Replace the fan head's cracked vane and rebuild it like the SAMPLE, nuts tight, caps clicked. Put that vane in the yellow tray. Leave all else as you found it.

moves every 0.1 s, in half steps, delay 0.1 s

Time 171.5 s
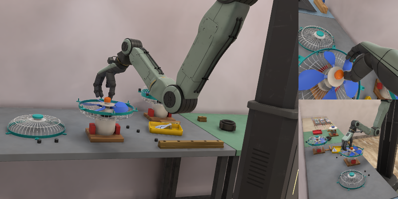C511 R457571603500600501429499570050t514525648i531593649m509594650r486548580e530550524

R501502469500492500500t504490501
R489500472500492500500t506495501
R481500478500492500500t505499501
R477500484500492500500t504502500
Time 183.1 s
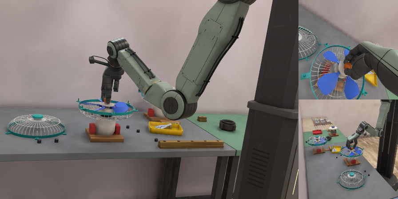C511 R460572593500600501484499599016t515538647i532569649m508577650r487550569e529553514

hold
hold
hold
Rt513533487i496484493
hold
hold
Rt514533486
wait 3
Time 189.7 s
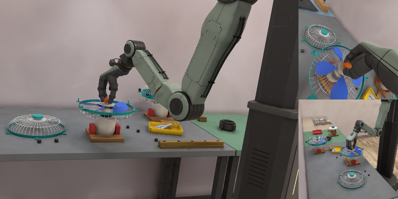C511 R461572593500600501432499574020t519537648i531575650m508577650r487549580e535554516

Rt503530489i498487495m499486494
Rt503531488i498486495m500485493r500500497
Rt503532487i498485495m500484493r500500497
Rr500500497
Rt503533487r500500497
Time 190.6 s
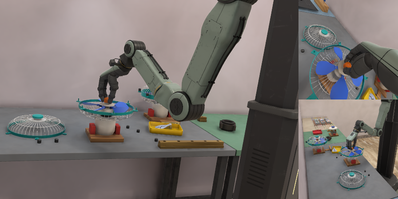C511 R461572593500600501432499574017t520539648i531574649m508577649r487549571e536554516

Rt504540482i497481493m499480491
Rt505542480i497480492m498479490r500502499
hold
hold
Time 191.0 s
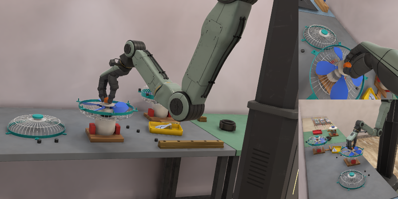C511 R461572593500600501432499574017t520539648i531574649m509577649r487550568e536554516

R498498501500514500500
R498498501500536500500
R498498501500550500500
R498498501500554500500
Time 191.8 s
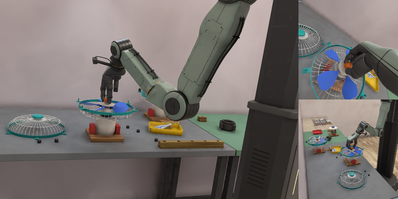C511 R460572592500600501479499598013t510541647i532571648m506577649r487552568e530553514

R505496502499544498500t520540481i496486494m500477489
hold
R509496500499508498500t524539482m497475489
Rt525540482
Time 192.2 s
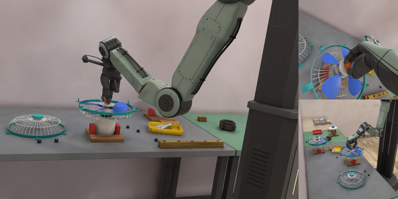C511 R459572593500600501507499600012t506542646i532568647m509578649r487552568e525551515

Rt526540481m498475488
Rt522538483i496486494m501476489
Rt513519495i497493498m501488496
R508496503t499500500i499500500m499500500
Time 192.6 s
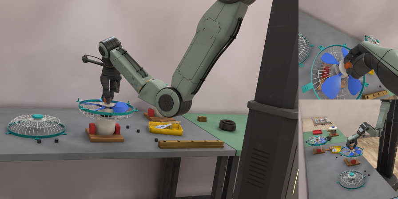C511 R460572593500600501508499600012t508542646i532569648m507578649r487552568e525551515

Rt500499500i499500500m499500500
Ri500501500m499500500
Rt501500500i500501500m500500499
Rt501499499i500502499m499501499
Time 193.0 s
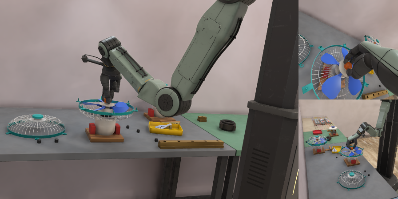C511 R459572593500600501508499600015t506540647i533570648m506580650r487552568e525551516

R507498501t502495500i499506500m500505500r500499501
R504496500t508492501i499507500m501505500r500498505
R500490500t509492502i498507501r500498506
R495480498500498500500t508493501i498509501m501505500r500499506
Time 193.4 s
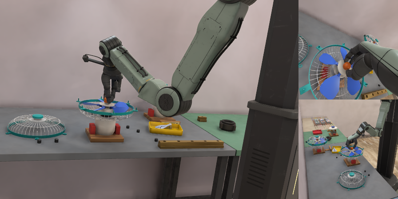C511 R461571593501600501509499600026t509535647i533577649m506584650r487551569e524551516

R477472498500492500500t505493501i499509501m501508501r500499506
R453472500500486500500t503491501i499510501m501511501r500499505
R428478503500480500500t502489500i500510500m501512500r500499504
R408488502498472501500t502489500i500511500m501512500
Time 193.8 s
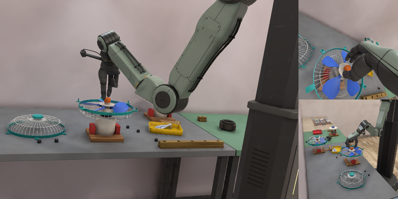C511 R455566593501600501504499600045t518526648i531588650m507592650r487549577e520549518

R398498505498468501500t501490500i500509500m500509500
R395508504500466500500m500504500
R397518503501466502500
R399526502500464504500m500498500
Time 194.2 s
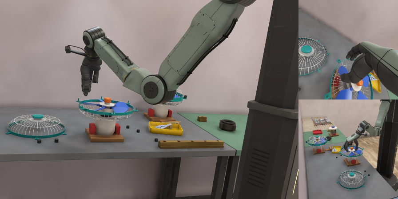C511 R437565594501600500484500599067t519515649i531598650m508603650r487548579e509542522

R399534502499464503500
R402540503499464503500m500497500
R410546503500466504500m500497500
R419548503502470504500
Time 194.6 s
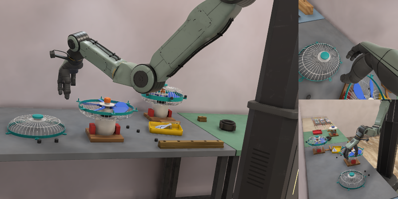C511 R414571594502600499458501591069t519513649i531599650m508602650r487548579e500534527

R428546503502474504500
R443544501500478504500
R453542500500482504500
R459540502501484502500
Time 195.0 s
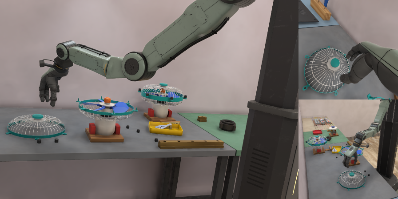C511 R395583595501600499438501578068t519513649i531599650m508600650r487548579e491526531

R468536502501488502500
R479532501499492503500
R491520500
R498504501501498502500
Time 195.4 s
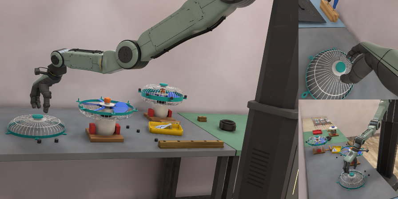C511 R389590595501600499431501572068t519513649i531599650m508600650r487548579e485516534

R502500499
hold
R500506500
R497518495
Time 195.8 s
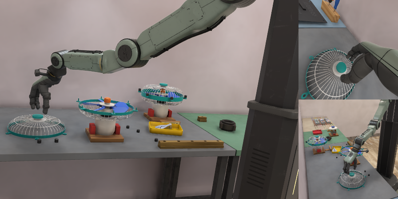C511 R388591595500600499430500571068t519512649i531599650m508600650r487548579e485516534

R496530491t500502500i500498500m500498500
R493534490t500505500i500495500m500495500
R492528493503500501500m500495500
R496516495t500505500i500495500m500495500
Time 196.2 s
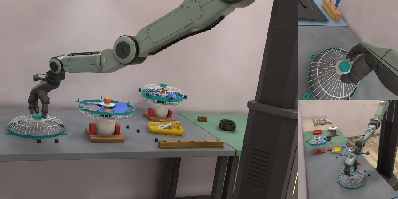C511 R387597594500600499430500571064t519514649i531598650m508598650r487548579e482513535

R499504498t500504500i500495500m500494500
Rt500504500i500495500m500494500
Rt500504500i500495500m500494500
Rt500504500i500495500m500494500
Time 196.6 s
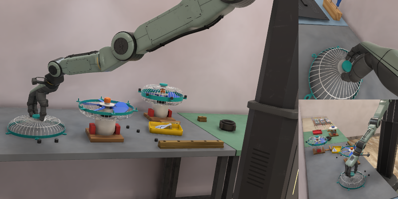C511 R386599593500600501430499571052t519520649i531591650m508590650r487548579e481511535

Rt500504500i500495500m500494500
Rt500504500i500495500m500494500
Rt500504500i500495500m500500499
Rt500499500i500495500
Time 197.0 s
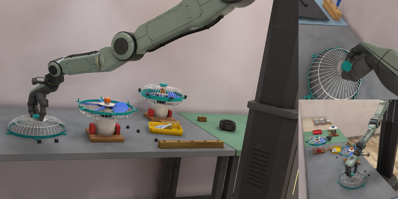C511 R386599593500600501430499571043t519523649i531586650m508585650r487548579e481511535

Rt500499500i500495500
Rt500507499i499497499m500495499
Rt501519496i499494498m500490498r500500497
R500496500t502528494i499490497m500487497r500500496
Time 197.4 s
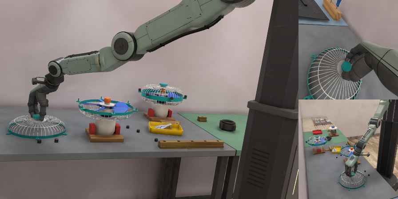C511 R386599593500600501430499571041t519523649i531581650m508584649r487548579e481511535

R500478500t503527494i499489497
R500458500t502522495r500500497
R504440500t502517496i499491498m499490497r500500497
R506428499500502500500t502520495i498490497m499489496r500500497
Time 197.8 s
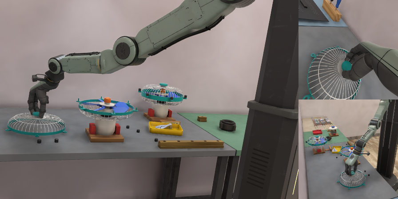C511 R386594593500600501430499571037t519527649i531582650m508583650r487548575e484516533

R509420500t502524494i498488497m499488496r500501497
R513408500t502526494i498487497m500487496r500501497
R521400501r500501497
R531398501r500501497
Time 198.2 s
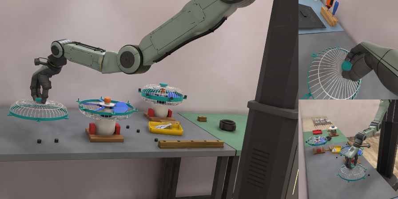C511 R389577593499600501431499572036t520526649i531582650m507582650r487549571e488522531

R542402500m500487495
R555410500497502499500
R570422502r499502499
R583438502
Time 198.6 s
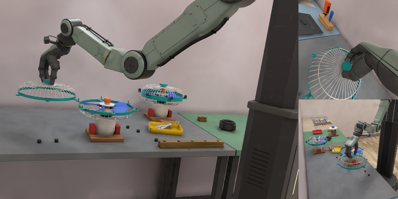C511 R396558593499600501431499572036t520526649i531582650m508582650r487550568e492526531

R594456502
R601472503
R603488502
R606502503
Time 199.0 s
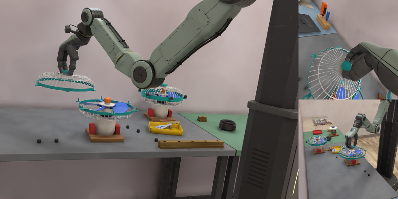C511 R418545593498600500431499573036t520526649i531582650m508582650r486552568e502534532

R606512503
R605520501
R602528500
R597534502
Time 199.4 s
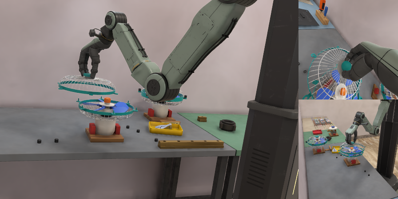C511 R441547593499600500431499573036t520526649i531582650m508582650r486552568e516543529

R583536502
R558532501
R532526502
R512512501
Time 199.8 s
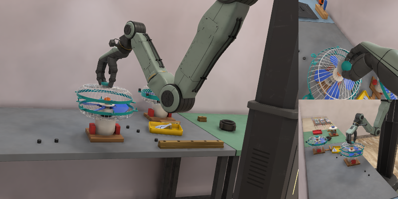C511 R459554593499600500431499573036t520526649i531582650m508582650r486552568e529550524

R503504501
R500500500
hold
hold
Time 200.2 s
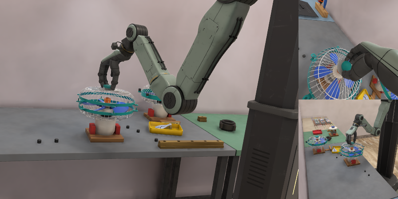C511 R460556593499600500431500573036t520526649i531582650m508582650r486552568e530550523

R498506501503498496500
R497512504505496496500
R497514504503496496500
R498514501
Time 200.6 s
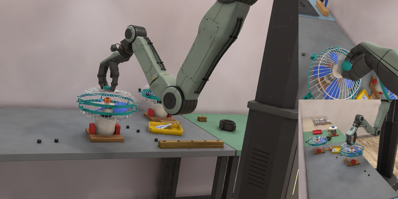C511 R460558594501600501430500572036t520526649i531582650m508582650r486552568e530551522

R500514500
R502512499
R500512500
R500512500
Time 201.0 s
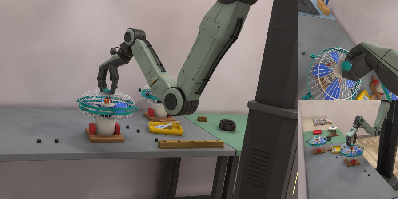C511 R460561594502600502429500571036t520526649i531582650m508582650r486552568e531551521

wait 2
R500500500
hold
Rt501520496i499491498m499490497
Rt500507499i500497499m500497499
Rt500499500i500501500m500501500
hold
Ri500501500m500501500
Rt500499500i500501500m500501500
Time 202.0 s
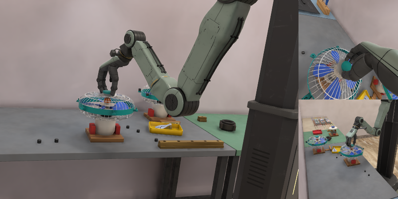C511 R460562594502600502429500571041t520524649i531584650m508584650r486552568e532551521

Rt500498500i500503500m500503500
R500498500t500494500i500508500m500508500r500498503
R500496500t500492500i500510500m500510500r501497507
R502484499t500491500i500511500m500511500r501497508
R509470500i500508500m500508500r501498508
R529458501t500497500
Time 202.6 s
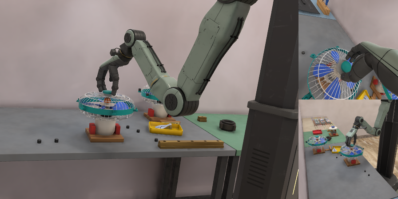C511 R460561594502600502429500571059t519516649i531594650m508594650r487549574e531551521

R548454503r500500503
R551464504r500500502
R542480504
R521492503
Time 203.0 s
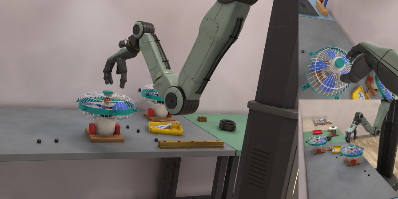C511 R467553594502600502429500571066t519513649i531598650m508599650r487548579e532551524

R504498500
hold
hold
hold
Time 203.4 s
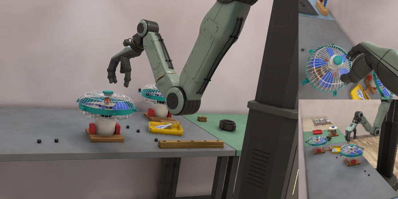C511 R472551595502600502429500571066t519513649i531598650m508599650r487548580e533551524

Rt500498500i498504501m499494498
Rt500490501i495513501m498478487
Rt500481500i493521500m498462467
Rt500478498i492521497m500462453
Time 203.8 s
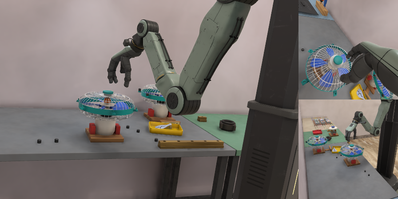C511 R472551595502600502429500571067t519512649i530601651m508595649r487548580e533551524

Rt500484497i497514497m498477458
Rt500491498i497509497m500490472
Ri496503499
Rm501500494
